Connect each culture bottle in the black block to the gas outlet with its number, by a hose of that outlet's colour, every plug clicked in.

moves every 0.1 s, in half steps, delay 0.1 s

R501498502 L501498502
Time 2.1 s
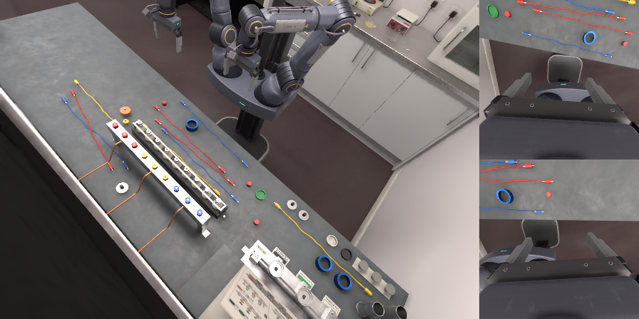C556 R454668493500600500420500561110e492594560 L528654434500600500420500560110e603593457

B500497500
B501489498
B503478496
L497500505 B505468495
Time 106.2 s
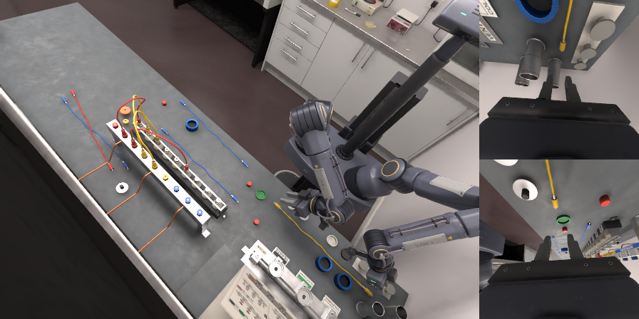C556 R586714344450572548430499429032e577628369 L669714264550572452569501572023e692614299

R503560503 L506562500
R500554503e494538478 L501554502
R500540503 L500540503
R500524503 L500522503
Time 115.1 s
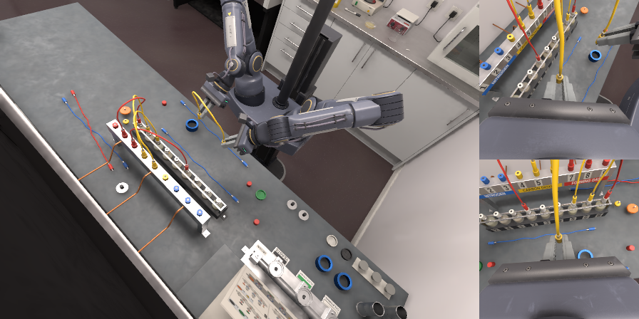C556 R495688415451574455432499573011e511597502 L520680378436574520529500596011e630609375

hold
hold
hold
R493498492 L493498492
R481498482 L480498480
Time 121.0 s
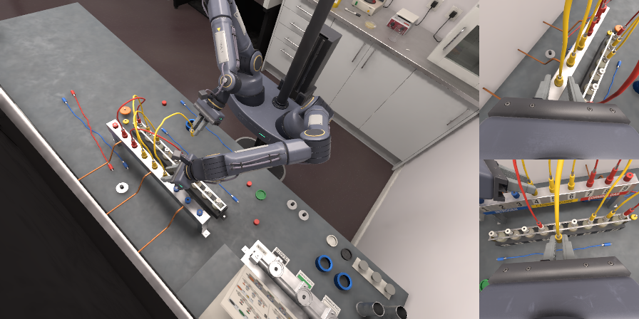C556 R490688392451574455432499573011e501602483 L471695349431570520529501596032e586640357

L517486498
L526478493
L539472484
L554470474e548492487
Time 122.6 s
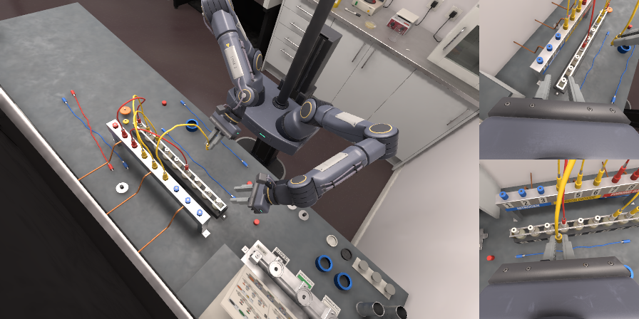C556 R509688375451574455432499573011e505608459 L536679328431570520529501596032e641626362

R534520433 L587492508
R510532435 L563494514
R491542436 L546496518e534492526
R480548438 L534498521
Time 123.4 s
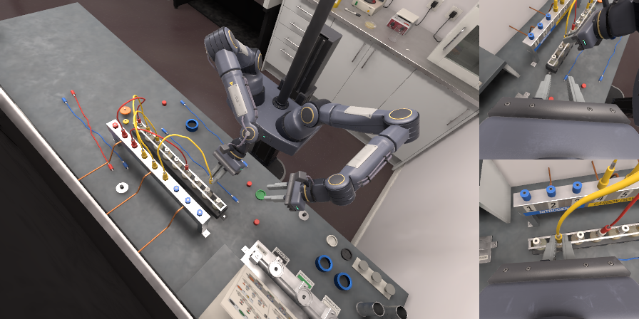C556 R511703349451574455432499573011e508624438 L557678332432570520529500596032e653621373

R495514494
R497504500
hold
L503498503
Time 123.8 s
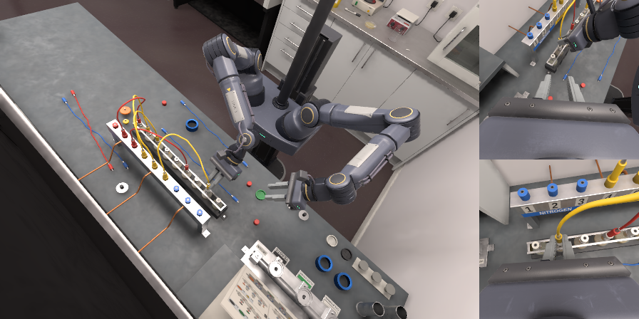C556 R510706347451574455432499573011e507627436 L558678332432570521529500596032e654621373

hold
L500498503
hold
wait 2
R500502503497500503500
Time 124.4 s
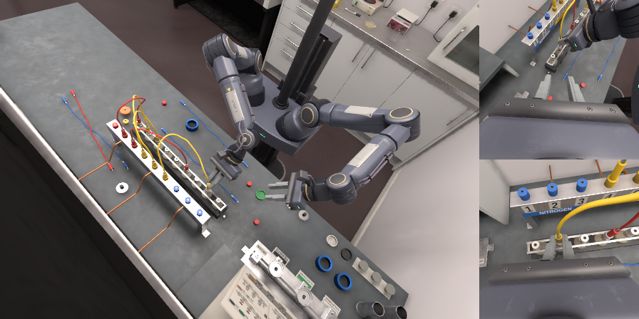C556 R510706347451574455432499573011e507627436 L558678332432570521529500596032e654621373

R498506504494500505500
R498510504494500505500
R498514504
R498520504
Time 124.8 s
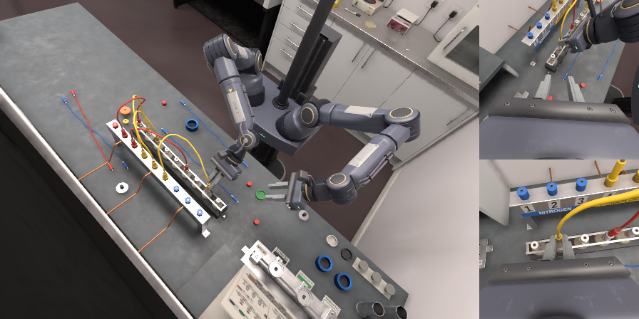C556 R510708347449571452432500573011e508627436 L558678332432570521529500596032e654621373

R498528504503500497500
R497536505506502495500
R495544507
R495546507509500495500
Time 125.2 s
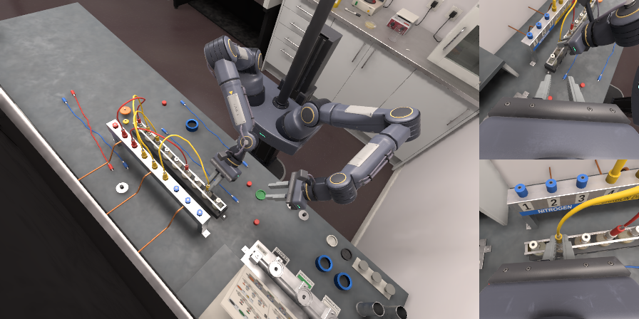C556 R510710347448571452432500573011e508628434 L558678333432570521529500596032e654621373

R495542507
hold
hold
R495536507508500493500
R497530505506500495500
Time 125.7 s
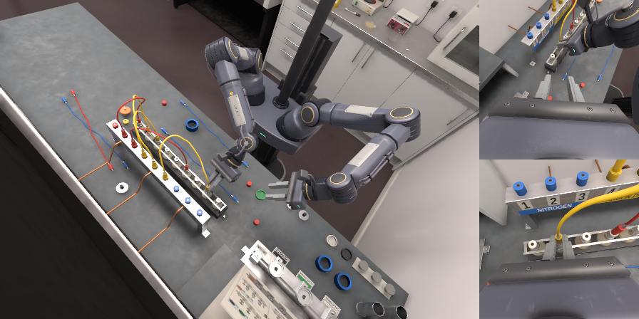C556 R510711347448570452432500573011e509629434 L558678333432570521529500596032e654621373

R498514504505500496500
R500500503502500499500
R500496503500500500500
R500494503
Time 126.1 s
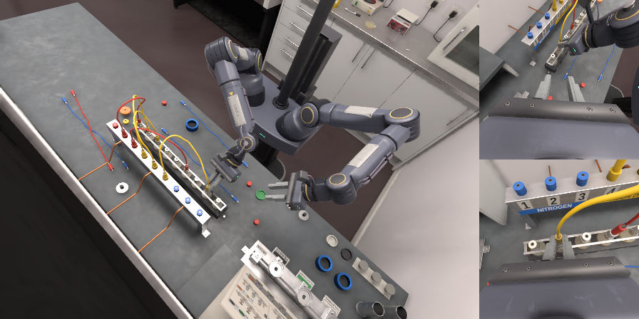C556 R510711347448571452432500573011e509628434 L558679332432570521529500596032e654621373

hold
hold
hold
R500494503500500500521
hold
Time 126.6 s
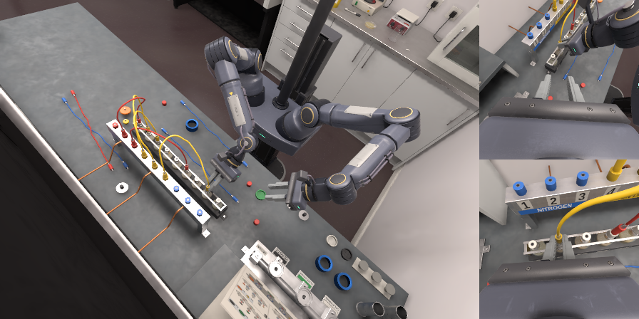C556 R510711347448571452432500573011e509628434 L558678332432570521529500596032e654621374

hold
hold
hold
hold
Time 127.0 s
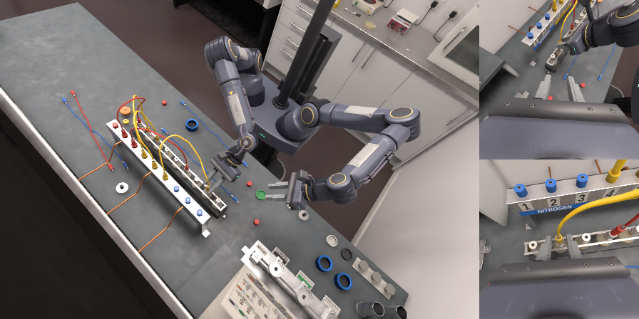C556 R509710347448571452432500573032e509628435 L558678332432570521529500596032e654621374

R501498504
R504494507
R511486512
R519478521 L501498504
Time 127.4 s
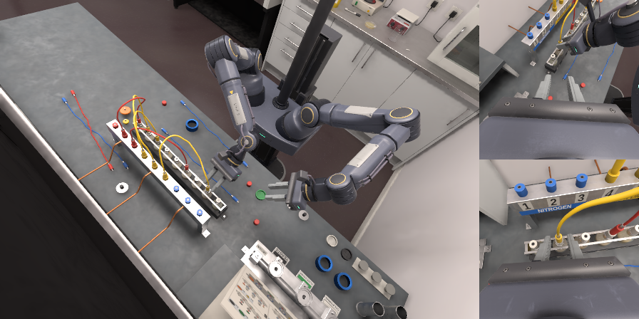C556 R510709348448571452432500573032e509626435 L558678332432570521529500596032e654621373

R528466532e502476517 L504498507
R538454544e504466526 L508498512
R548444554e511458533 L510498515
R557438565 L514498519
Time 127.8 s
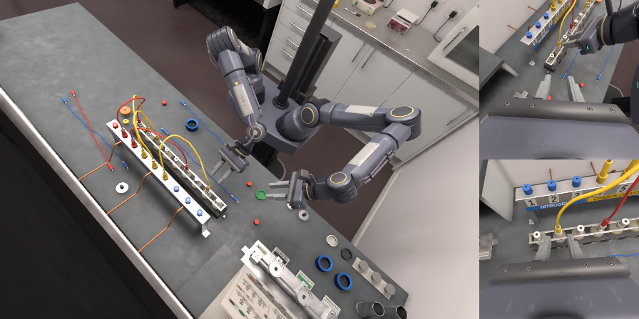C556 R517701354448571452432500573032e510622439 L559678334432570521529500596032e654620374

R560438565 L516498521
R556442563500500500500 L514498519
R545454551 L512498516
R528470534 L508498512502500499500
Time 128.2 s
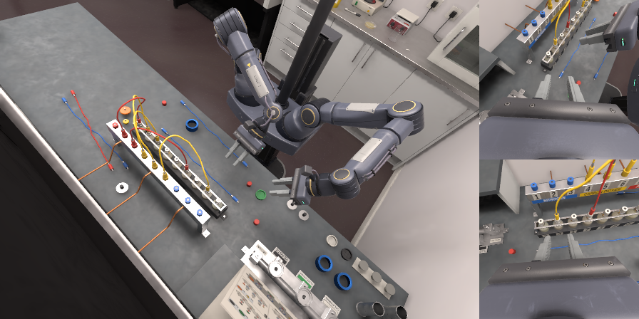C556 R529689367448571451432500573032e514611448 L562678337432570520529500596032e656618378

R514484519 L504498507
R505492509
hold
hold
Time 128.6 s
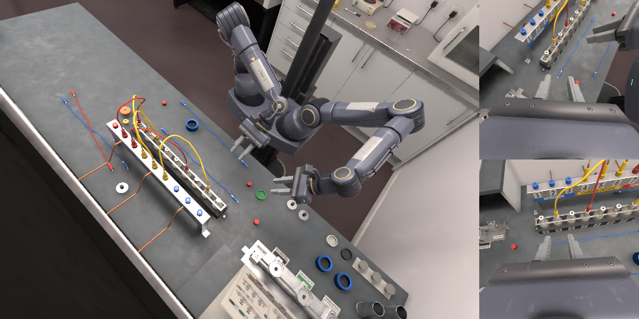C556 R532686370448571452432500573032e516608451 L563678338432570521529499596032e657617379

hold
R494502508503496500500 L498502504496500495500
R483506515510492499500 L495506504493502492500
R469510525520486501500 L489514509490506485500
R458516534528478502500e459504526 L485522510486508478500
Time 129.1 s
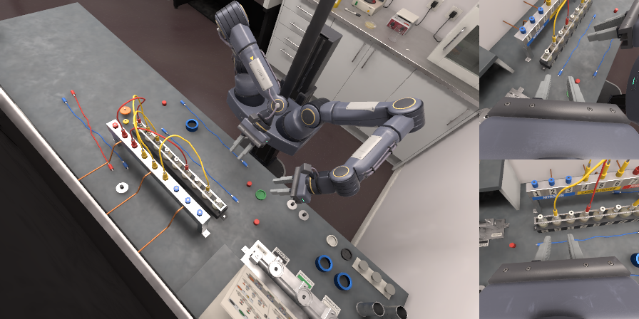C556 R530687372450573454429496570032e513608453 L563679338435574520530501595032e654616379

R449520542535472501500 L484526512483508472500
R442522546540470503500 L484526512481508469500
R440522547540470503500 L482526510478510469500
R440522550541468501500 L481528512478510469500
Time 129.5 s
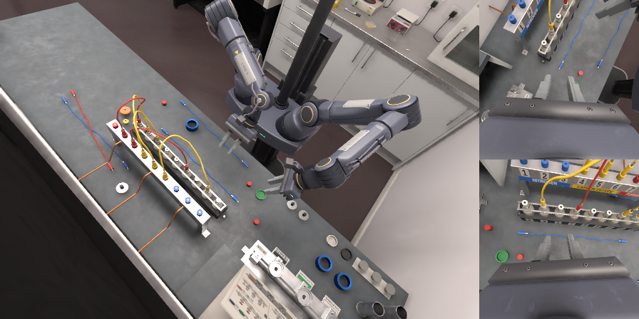C556 R520690379456582463418481554032e505608459 L559685340450586514536505593032e648613378

R439520549541468501500 L481528512479510468500
R439520549542470503500e463516519 L484528512479510468500
R439522549542470503500e465520512 L484526509481510469500
R439522549542468503500e468518512 L482526510479510468500
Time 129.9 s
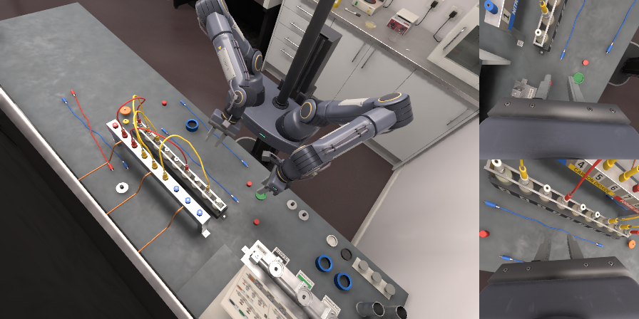C556 R507695389462590480409468526032e497610465 L555691342472596503545510589032e637611375

R440520550541468501500e473518508 L482524510479510468500
R437518550540468503500e476518506 L484524512481510469500
R436518551542468503500e479518503 L482524510479510468500
R439516549541470504500e480518499 L482524510478510469500
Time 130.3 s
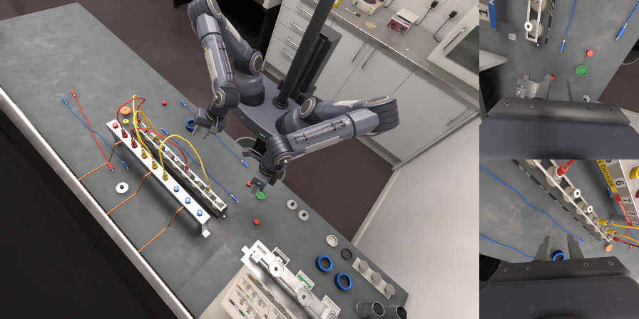C556 R492700401463593502407464490032e490615468 L551697343498599488555511583032e622613370

R436518548542468503500 L482524510478510469500
R436516548541468501500 L484522509481508469500
R436516548541468501500 L481520509481510469500
R436516548541470504500 L481520509481510469500
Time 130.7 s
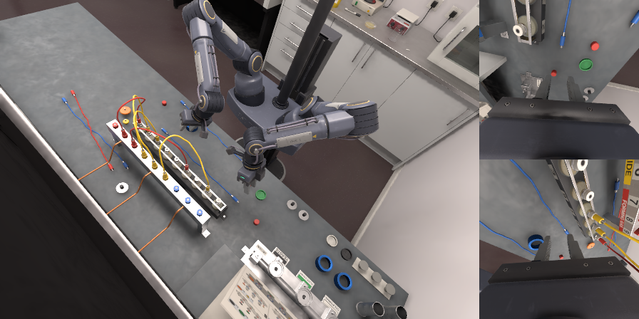C556 R478704411460589521414471458032e486619468 L547703345520594473563509577032e605617367

R438516547541470504500 L482520510481510469500
R438514544540468503500 L484522509479510468500e418536498
R438516544540470503500 L483522507479510470500
R444520542537472502500e482524495 L483524507482508473500
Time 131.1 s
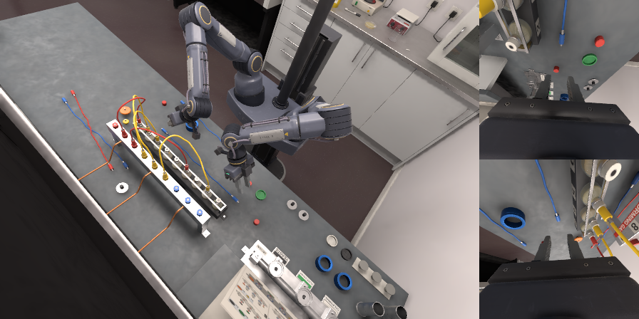C556 R466708419453581535425484436032e484621467 L544707346536584459570505572032e592621367

R457530533528478502500 L487532506486506478500
R467542523520484501500 L491544505491506484500
R484554512511490501500 L495556504495504491500
R494560505 L500562503
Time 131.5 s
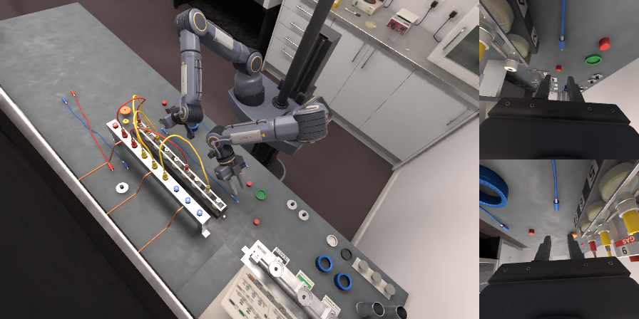C556 R456714426445572543437499422032e481627465 L540714348547572449574500568032e578629368

R501554502 L501556502
R503538500 L501540502
R503522500 L501524502
R501510502 L503510500500500500500
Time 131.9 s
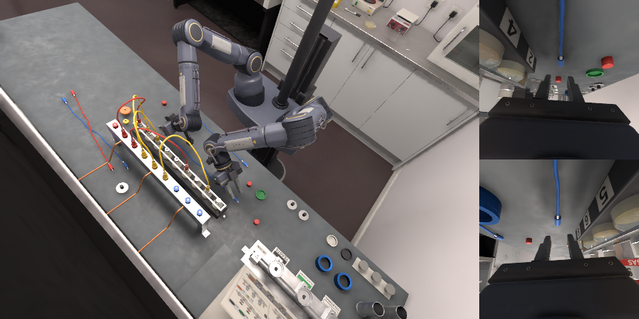C556 R455726427444571543439500421032e479633460 L540726348547571448574500567032e573636367

L503502500
hold
hold
R503504500 L501504502
R503510500e493516495 L503510503e499514493
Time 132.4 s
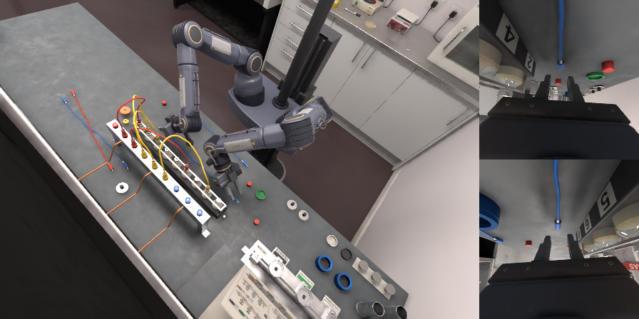C556 R455727427444571543439500421032e478634460 L540727348548571448574500567032e572637367

R503520500 L504518502
R501524502 L503524500
R501526502 L503526500
R501524502 L503524500
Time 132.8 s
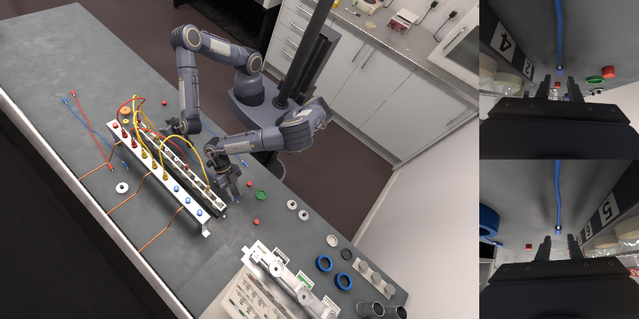C556 R455732427444571543439500421032e477638458 L540732348548571448574500567032e571640365

R503516500 L501518502
R503508500 L501510502
R501502502 L501502502
hold
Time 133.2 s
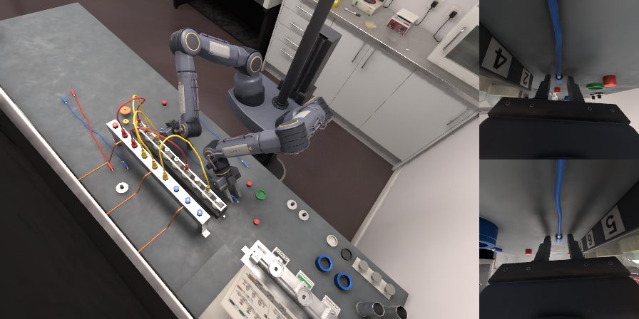C556 R455735427445571543438500421032e477639457 L540735348548571448574500567032e570642365

hold
hold
R503498500501500502468 L501498502500500500468
hold
hold
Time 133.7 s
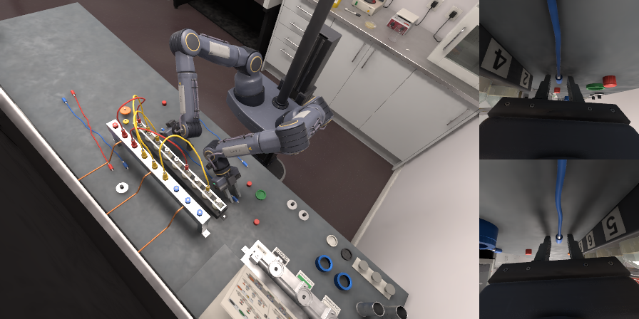C556 R455735427444570544439500421032e477640457 L540735348548571448574500567032e570642365

hold
hold
hold
hold
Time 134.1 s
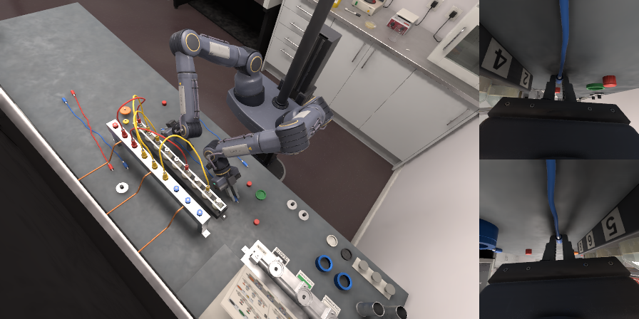C556 R455735427444570544439500421011e477640457 L540735348548571448574500567012e570642365

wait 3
R501492502496500495500 L501492502503500503500
R504484499493500492500 L500484503507500508500
R507470496488500486500 L495470507513500512500
R513460491483500478500 L494460511520500520500
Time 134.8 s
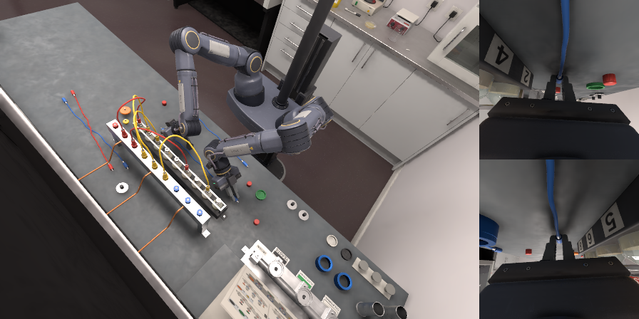C556 R455734427446573542439500421011e477638459 L540734348546573449574500567011e572640365

R516448488476502470500 L486448515527500524500
R521440484472502466500e492462576 L483440520534500529500
R525436480470500463500 L477436523536500532500e579466484
R528436478470500463500 L479436524535500533500e580474485
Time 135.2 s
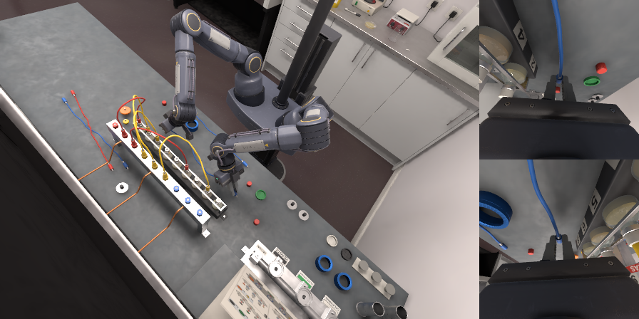C556 R458724424462588530438500422011e476629472 L537723351532588465574500567011e585631363

R530440476469506468500 L482440519533498532500
R530446476469514474500 L483444515529496530500
R531460475470522481500 L490456506524492527500
R531468475470530487500 L493464501521488527500
